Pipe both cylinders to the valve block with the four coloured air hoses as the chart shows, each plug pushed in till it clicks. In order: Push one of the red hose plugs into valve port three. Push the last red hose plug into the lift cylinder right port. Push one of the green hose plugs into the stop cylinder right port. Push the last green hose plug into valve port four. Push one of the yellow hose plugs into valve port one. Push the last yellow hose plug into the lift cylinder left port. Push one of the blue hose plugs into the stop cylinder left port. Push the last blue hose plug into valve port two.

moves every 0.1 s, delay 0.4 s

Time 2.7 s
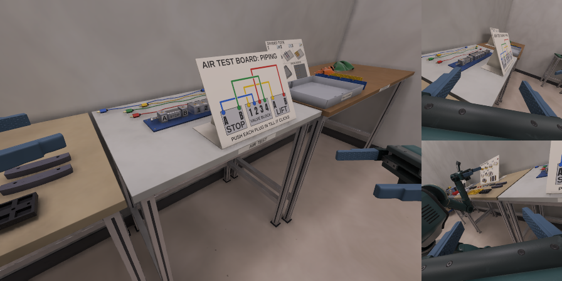C531 R565554315401510510512517598110e619589246 L435532316552508585585503448110e403601255 E495532

hold
R500499500 L500498500
R500494500e500494500 L500494500e500494500
R500489500e500488500 L500489500e501489499
R500484500e500483500 L500484500e501484499
R500480500e500480500 L500480500e499480501
R500474500e501477502 L500475500e496475504
R500474500e501477502 L500475500e496475503
R500478500e500479500 L500478500e499478501
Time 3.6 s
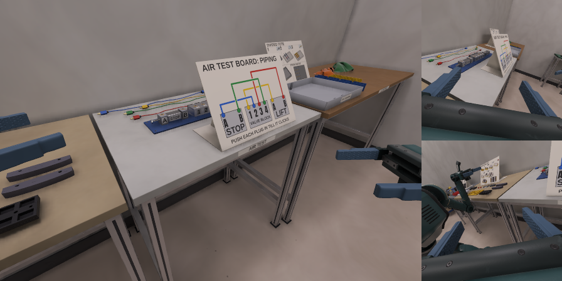C531 R565554315401510510512517598110e619590246 L435531316552508585585503448110e402602255 E495532

R500480500e500480500 L500480500e501480500
R500480500e500480500 L500479500e500480500
R500480500e500480500 L500480500e501480499
R500480500e500479500 L500480500e501480499
R500479500e500479500 L500479500e500479500
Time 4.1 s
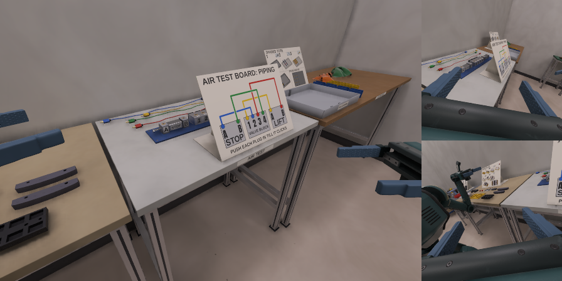C531 R565552315401510510512517598110e620589247 L435530316552508585585503448110e401601256 E495532

R500480500e500480500 L500479500e500480500
R500480500e500480500 L500480500e500480500
R500480500e500480500 L500480500e500480500
R500481500e500480500 L500481500e501481499
R500479500e500480500 L500480500e500480500
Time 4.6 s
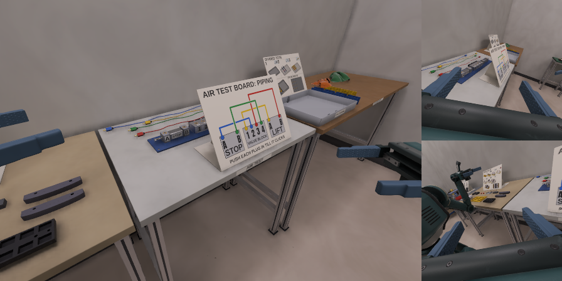C531 R565552315401510510512517598110e620589247 L435530316552508585585503448110e401601256 E495532

R500480500e500480500 L500480500e500480500
R500480500e500480500 L500480500e500480500
R500480500e500480500 L500480500e500480500
R500480500e500480500 L500480500e500480500
R500482500e499481499 L500482500e502482498
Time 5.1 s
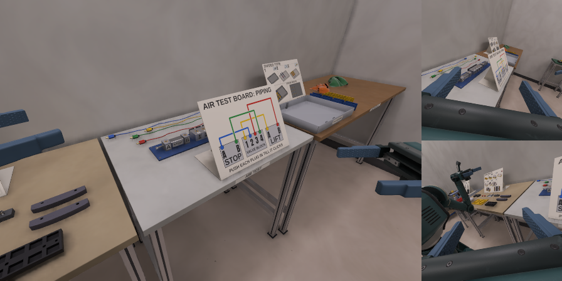C531 R565552315401510510512517598110e620589247 L435530316552508585585503448110e401601256 E495532

R500486500e498482498 L500485500e505485495
R500491500e498487498 L500490500e505490495
R500496500
hold
hold
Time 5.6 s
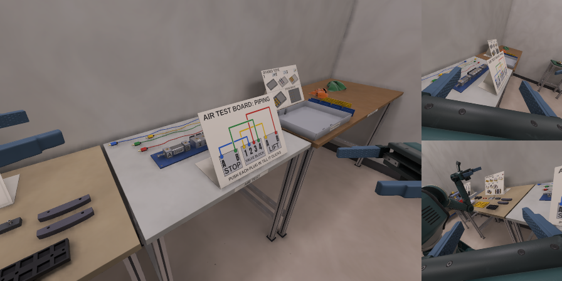C531 R565553315401510510512517598110e619590247 L435531316552508585585503448110e401601256 E495532

hold
hold
hold
L501499499
L504497498501502500500
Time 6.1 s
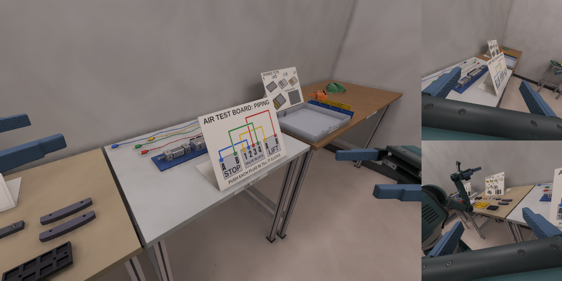C531 R565554315401510510512517598110e619589246 L435532316552508585585503448110e403601255 E495532

L508494497503505501500e495497499
L512490496505507501500e491495497
L516488493506509501500e489493497
L520485490507512501500e488491498
L523483487508514501500e486489497
L524482485508515500500e484488496
L525480481508517498500e482486495
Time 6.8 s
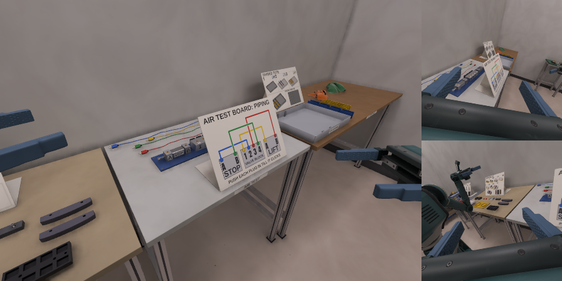C531 R565554315401510510512517598110e619589246 L438529315557506582582506443110e401600254 E495532

L525478479507518496500e481484494
L524476478507518494500e480482493
L521475477506518492500e480480492
L516473478503517489500e479478490
L511470482501515486500e479476489
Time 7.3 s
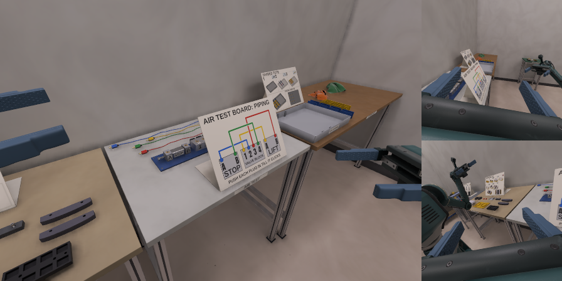C531 R565554315401510510512517598110e619589246 L451520307576496565564516425110e392594252 E495532

L506469488498512484500e480474488
L500469496495509482500e481472487
L493469506492504481500e482470485
L486471517489499480500e483468484
L480475529486494479500e484467483
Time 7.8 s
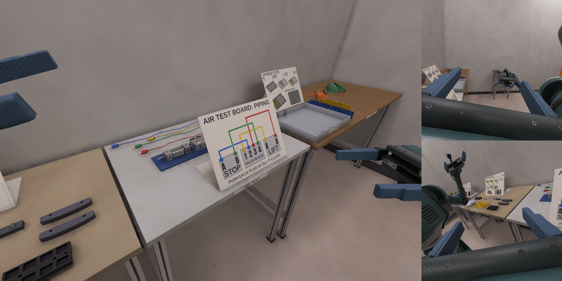C531 R565554315401510510512517598110e619589246 L461506296590477537541514410110e381581248 E495532

L472484540482489479500e486467481
L464493548480484480500
L456505554477478483500e491464480
L448517555475474486500e493461478
L438532554472469488500e495460476
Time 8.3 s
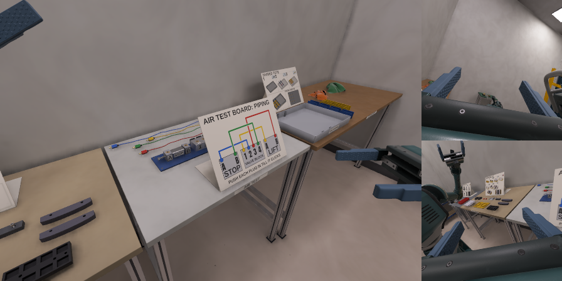C531 R565554315401510510512517598110e619589246 L456490301579452540537485408110e371565240 E495532

L431542545471467491500e498462477
L426552532470466493500e500463477
L423558517468465496500e503464477
L422560499468466498500e506467477
L425562483467467499500e508468479
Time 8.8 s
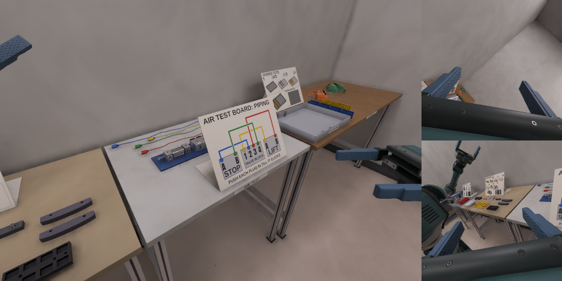C531 R565554315401510510512517598110e619589246 L431495329538460584556438445110e367545229 E495532

L428558468467468499500e509471480
L436554456467470499500e510473482
L445547447468472499500e511474483
L454540441469475498500e511478484
L464533438471477497500e511481486
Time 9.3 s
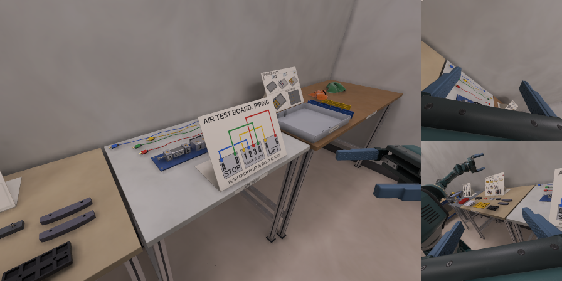C531 R565554315401510510512517598110e619589246 L391525335476514596560425526110e369527216 E495532

L473525438474479497500e511482487
L481519441476482496500e511484489
L488513446478485495500e510486490
L493509452481487495500e508489492
L496506460485489496500e507491494
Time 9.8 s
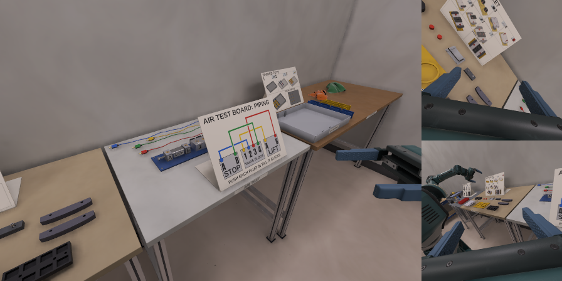C531 R565554315401510510512517598110e619589246 L363549307439560552529457585110e375514206 E495532

L498504469489491497500e506493495
L500502477491494497500
L501501486494496498500
L500501494
hold
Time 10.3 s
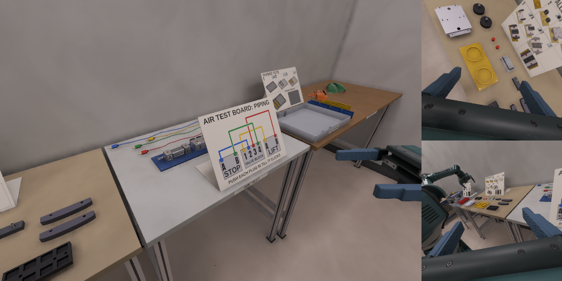C531 R565554315401510510512517598110e619589246 L356556279437577508501491600110e380507201 E495532

hold
hold
B502499499
L500500500 B507498496
B515496492
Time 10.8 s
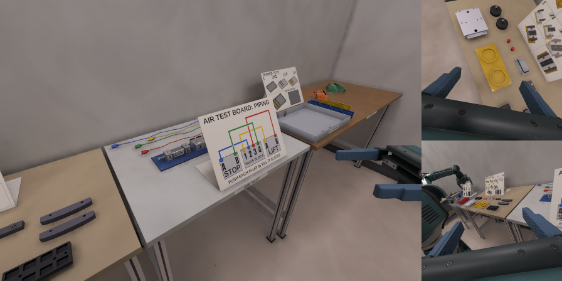C531 R565554315401510510512517598110e619589246 L356557272439579497495500600110e382505200 E495532

B524493488
B532491484
B539489481
B546487477
B552485474
B557483471
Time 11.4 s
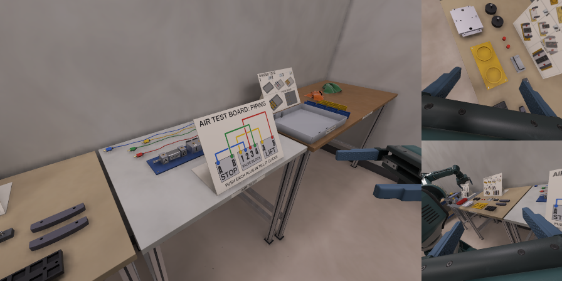C531 R565554315401510511512517598110e619589247 L356557272439579497495500600110e382505200 E495532

B560481469
B563480468
B566480467
B568480466
B568480465
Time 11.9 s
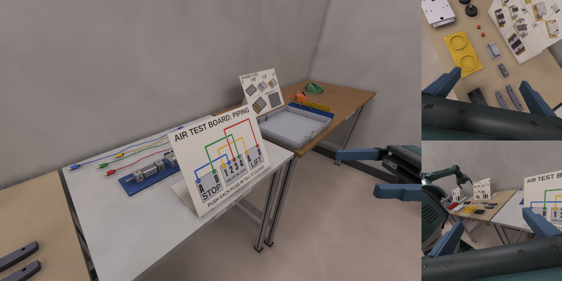C531 R565554315401510511512517598110e619589246 L356557272439579497495500600110e382505200 E495532

B566479466
B565480467
B563481468
B559482470
B554483472
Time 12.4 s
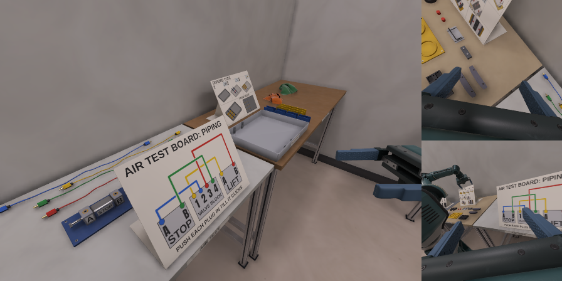C531 R565554315401510511512517598110e619589246 L356557272439579497495500600110e382505199 E495532

B549486475
B542488478
B535490482
B528492486
B521494489
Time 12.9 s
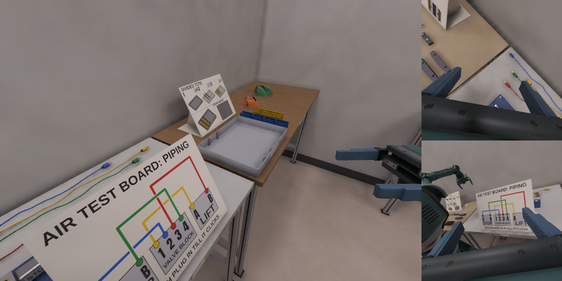C532 R565554315401510510512517598110e619589246 L356557272439579497495500600110e382505199 E495532

B513496493
hold
hold
B500500500
E509501
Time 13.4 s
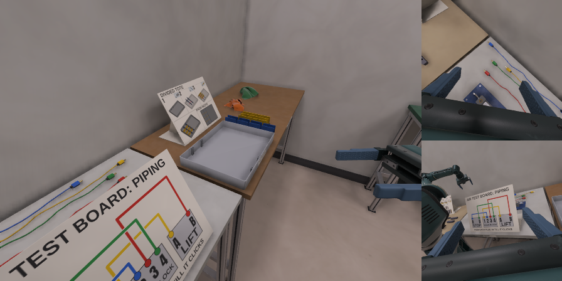C532 R565554315401510510512517598110e619589246 L356557272439579497495500600110e382505199 E495532

E532504
E564509
E598514
E625518
E640520
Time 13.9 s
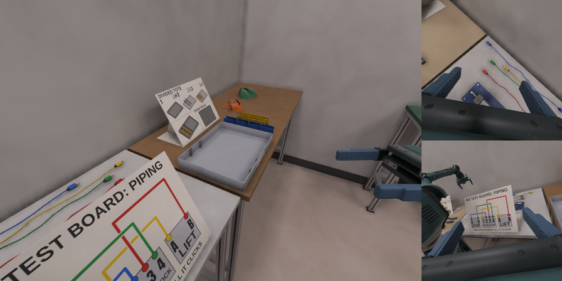C531 R565554314401510511513517598110e619589246 L356557273439579497496500600110e382505200 E495532

E641520
E629518
E604514
E570509
hold
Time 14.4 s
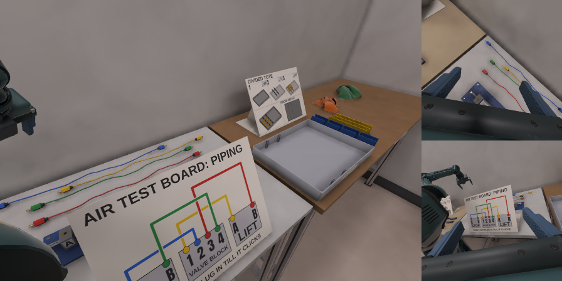C536 R600553273419510558559517579110e613588187 L397556338445579527545500589110e383503263 E524536

hold
hold
hold
hold
hold
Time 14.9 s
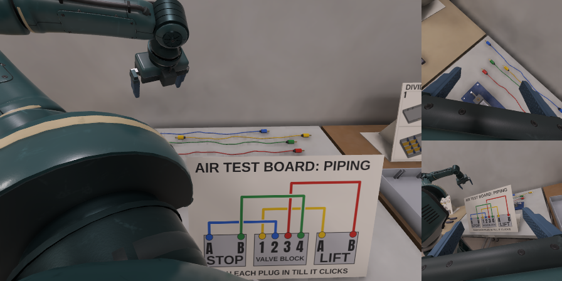C540 R609551219459510591590517539110e577586138 L466554377466579551583500555110e417502318 E554540

L499502501500500500485
L496510508500498501500
L492519515501495501474
L489530518502491502500
L487539518502488503477
L486547517503485503500
L486554515504482504478
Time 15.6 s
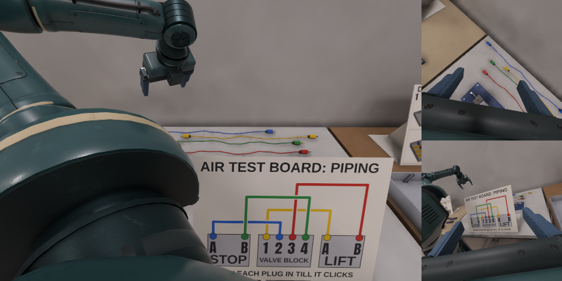C540 R609551217460510591591517538110e576586136 L468556379466579551584500555096e419502321 E555540

L487557512504481505500
L488557509504480505481
L490554507504482504500
L491552505504485503500
L493546503503488503500
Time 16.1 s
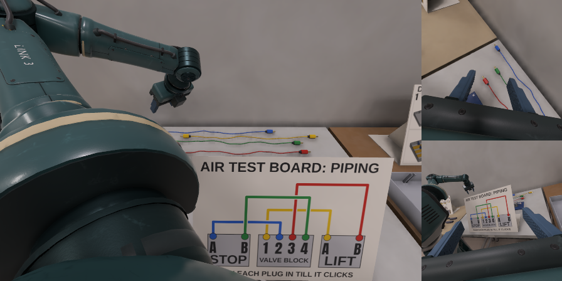C540 R609551217460510591591517538110e576586136 L461578388450575544568501573055e425510333 E555540

L496541502502491502500
L498535502501495501500
L498528501
L499516500
hold
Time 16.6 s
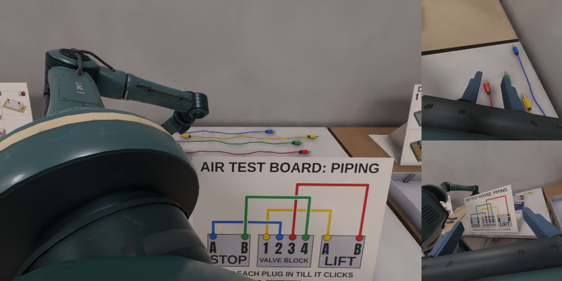C540 R609551217460510591591517538110e576586136 L456607392433568530542501591036e432536345 E555540

hold
hold
hold
L499510501500499500500
L498520501500498499500
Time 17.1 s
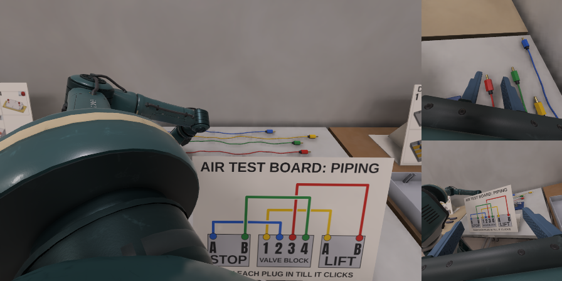C540 R609551217460510591591517538110e576586136 L455619392431567528537500593036e434546346 E555540

L499523501
L500519501
L500515500500500499500
L500511499
L500506500
hold
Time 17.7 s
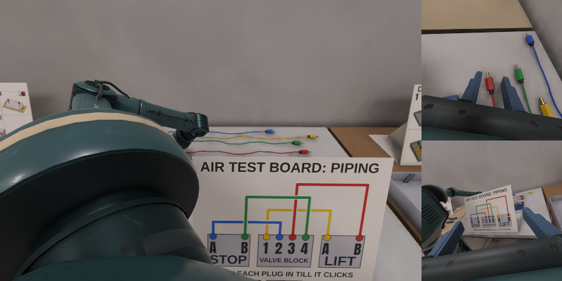C540 R609551217460510591591517538110e576586136 L454625393431568526536500593036e435551345 E555540

hold
L500500500500500500463
hold
hold
hold
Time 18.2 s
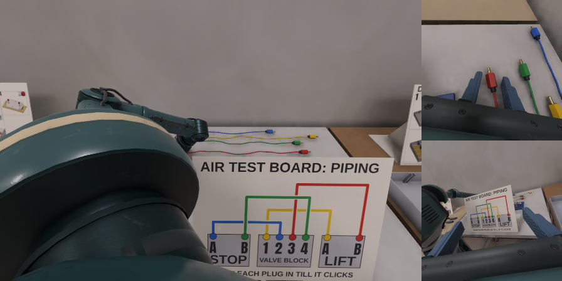C540 R609551217460510591591517538110e576586136 L454630393432568526536500593036e436554345 E555540

hold
hold
L500497500
L500483500
L500467500
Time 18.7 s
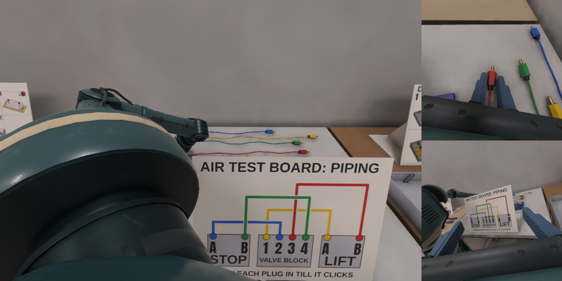C540 R609551217460510591591517538110e576586136 L454630393432568526536500593017e436554345 E555540

L500454500
L500447500
L500445500
L500449500
L500468500
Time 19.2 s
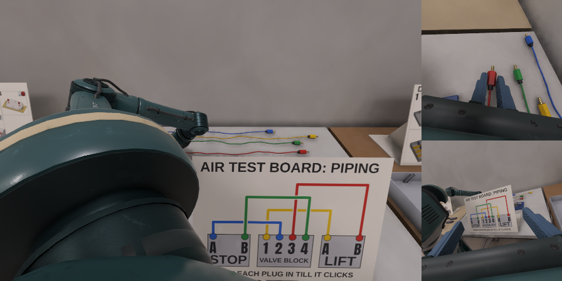C540 R609551217460510591591517538110e576586136 L454621393432569526536500593017e435549346 E555540

L500489501
L500500501
hold
hold
L502487502499499496500
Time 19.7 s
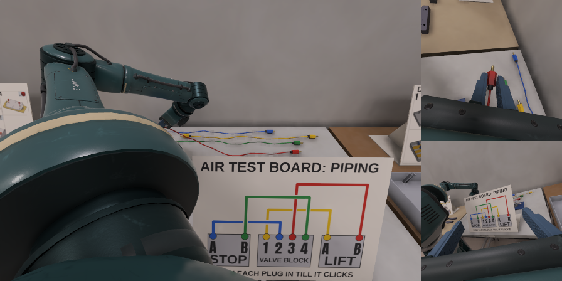C540 R609551217460510591591517538110e576586136 L454597393432569526536500593017e431531344 E555540

L506473505499498491500
L510463506498496485500e492479491
L515463502497495481500e490482489
L526473489497495477500
L537486476498495475500
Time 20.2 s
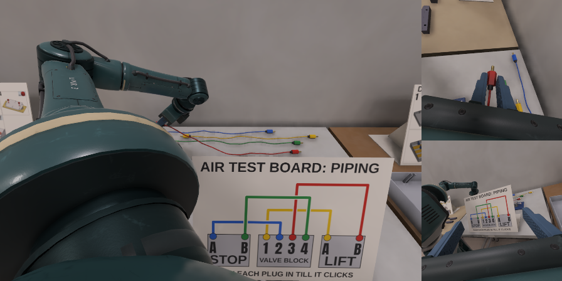C540 R609551217460510591591517538110e576586136 L455594393435571525535499594017e431530343 E555540

L546496474497495473500
L551501479496495472500
L555504484496495471500
L556505485496496471500
L557505486496498471500
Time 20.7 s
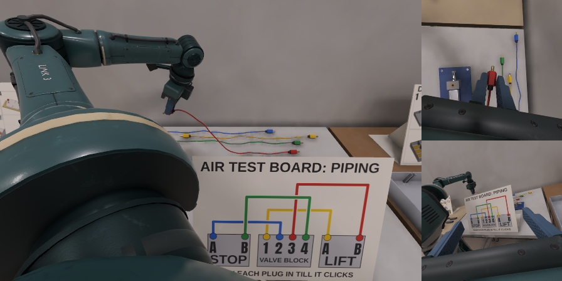C540 R609551217460510591591517538110e576586136 L469580388466592518525491596017e426520338 E555540

L557506486495499472500
L558508485495500472500
L558511484495501473500
L554514482494501476500
L550518480494501479500
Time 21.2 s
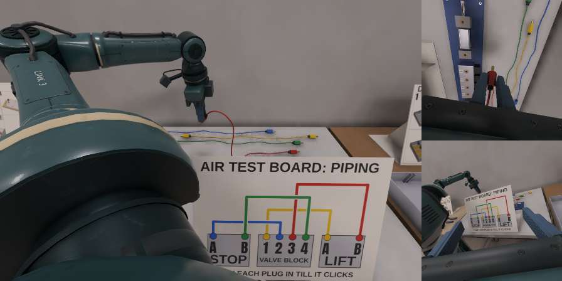C540 R609551217460510591591517538110e576586136 L498581380516598510513488598017e424523337 E555540

L541523479495501482500
L532526480496501486500
L521526481497501489500
L514526482498501492500
L507522485499500496500
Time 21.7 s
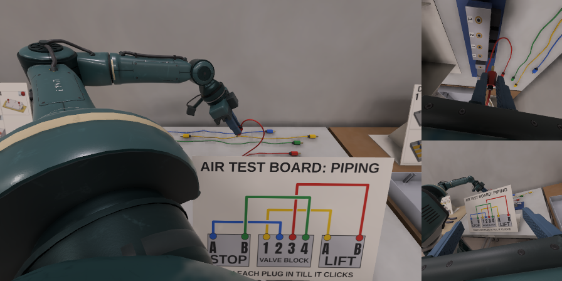C540 R609551217460510591591517538110e576586136 L526588371557582500510493599017e427530341 E555540

L503518488
L500511493
L500504498
hold
hold
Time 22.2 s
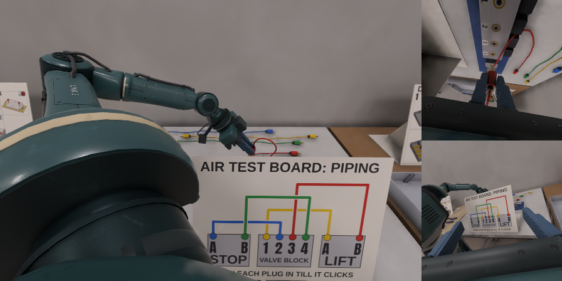C540 R609551217460510591591517538110e576586136 L535601362568573496510495599017e430535343 E555540

hold
L498508502500500499500
L496516503499500497500
L497519502
L499516501
L499513500
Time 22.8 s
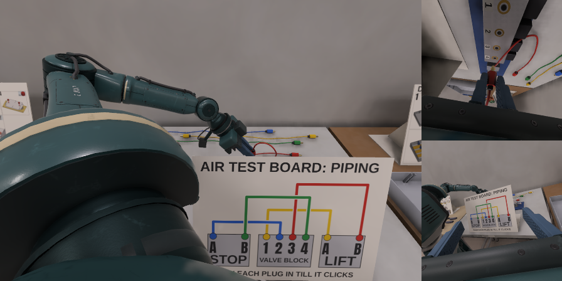C540 R609551217460510591591517538110e576586136 L535603361568573497510495599017e430536344 E555540

L499511500
L500510500
L500508500
L500507500
L500507500
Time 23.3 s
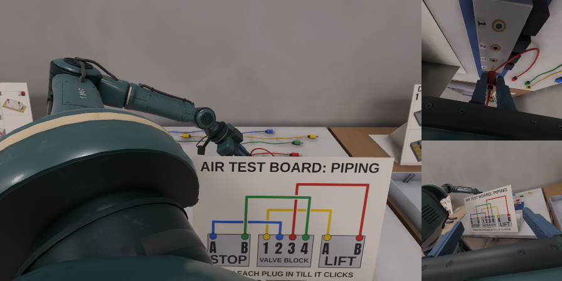C540 R609551217460510591591517538110e576586136 L534611362570571496510496599017e431538344 E555540

hold
hold
hold
hold
L500505500
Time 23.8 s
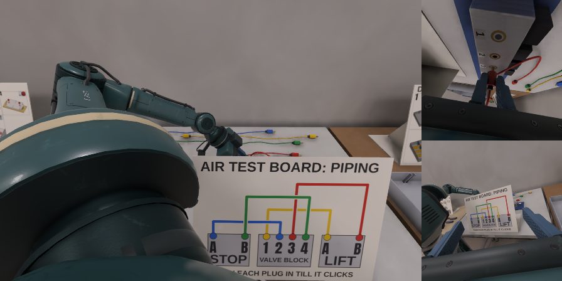C540 R609551217460510591591517538110e576586136 L534615362570571496510495599017e433540345 E555540

L500508500
L500511500
L499513501
hold
hold
hold
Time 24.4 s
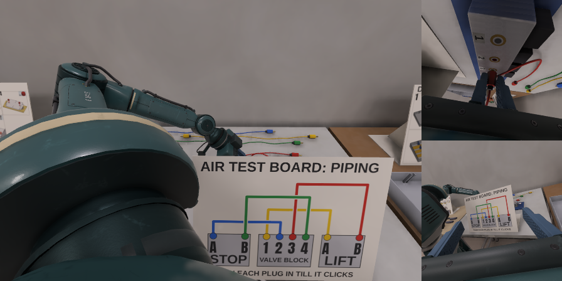C540 R609551217460510591591517538110e576586137 L535616362571571496510495599017e433541345 E555540

L499503500
L500499500
L500498500
hold
hold
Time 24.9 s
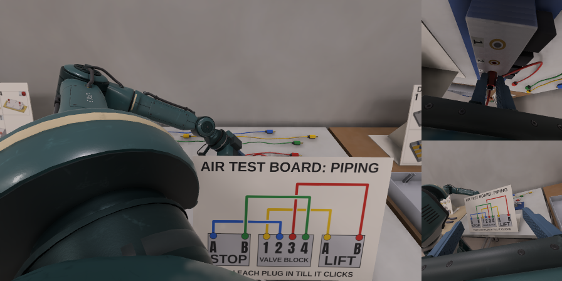C540 R609551217460510591591517538110e576586137 L535617362571570496510495599017e433541346 E555540

L500498500500500500514
L500498500500500500512
hold
hold
L498499500500500500507
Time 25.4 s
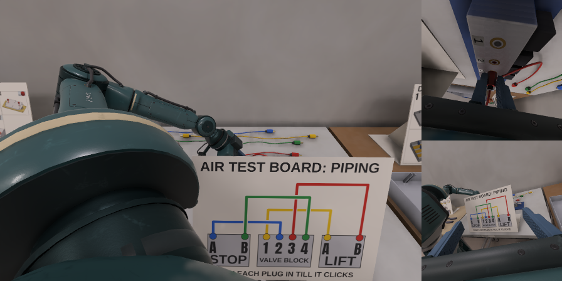C540 R609551217460510591591517538110e576586136 L534617362570572496510496599017e433541345 E555540

L491491501
L484481501
L481470502499499499500
L482463502496497498500
L491461503489492496500
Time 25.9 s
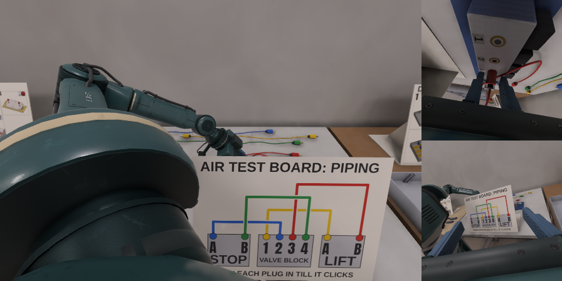C540 R609551217460510591591517538110e576586136 L534616362570571496510496599029e433541345 E555540

L504462504481486493500
L516469506476483492500
L524477508474482491500
L528485508473483492500
L528490509473483493500
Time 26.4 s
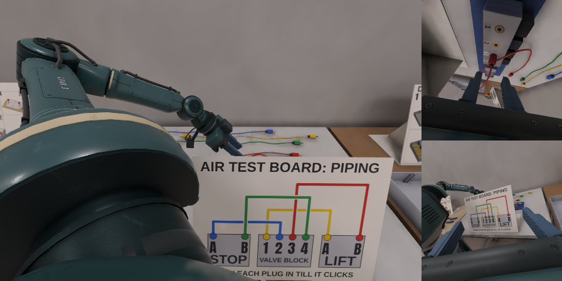C540 R609551217460510591591517538110e576586136 L526600363572569495504503600036e425528339 E555540

L527494508473484493500
L526496508472484494500
L526498508472485495500
L525500509471485496500
L524501509471485498500
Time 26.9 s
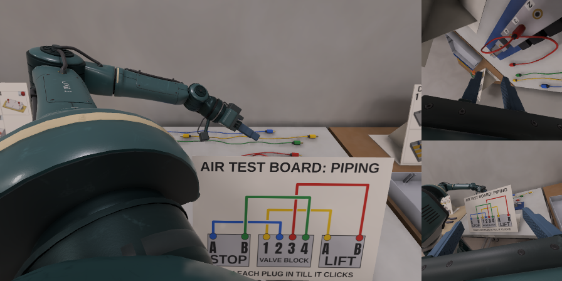C540 R609551217460510591591517538110e576586136 L538588367584553490478550584036e428533342 E555540

L523502508471486499500
L523503508471486500500
L522505509471485501500
L522505509471485502500
L521506509471485503500
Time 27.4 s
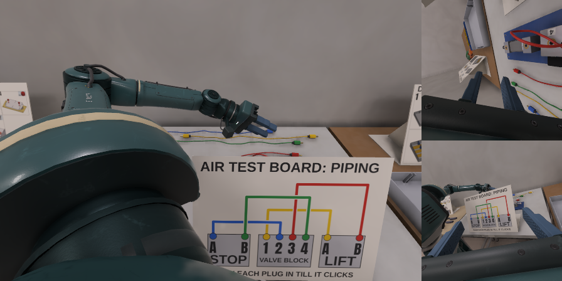C540 R609551217460510591591517538110e576586136 L551587371591540490466586538036e436543347 E555540

L521507509471484504500
L521508509472484505500
L520509510472484506500
L520510511472483506500
L520512511473482507500
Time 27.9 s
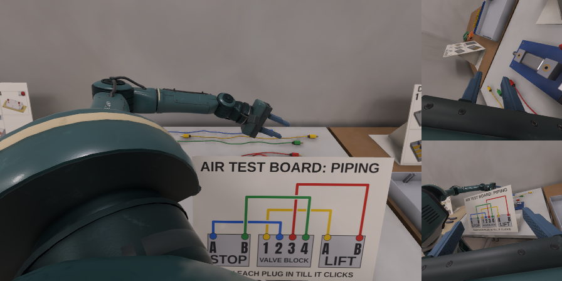C540 R609551217460510591591517538110e576586136 L563590376593537494462590478036e446551350 E555540

L520513510474481508500
L520514510475481509500
L519516511475480509500e533485505
L519519512476479508500e538486504
L519522511478479508500
